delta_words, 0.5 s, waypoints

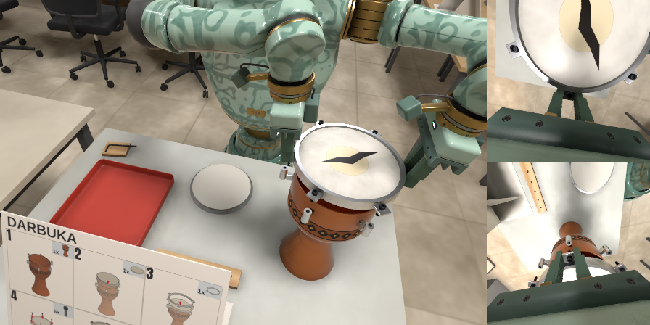R 103 380 396, 14 99 -3, 23 0 97, 20. L 309 381 348, -12 99 4, 23 -1 97, 20. Base. Camera 732, 4 72 69, 100 -5 0

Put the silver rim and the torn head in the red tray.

R right 4 up 1 away 1 tipright 1 close 20 L left 5 up 1 away 2 tipleft 1 close 19 B500490499
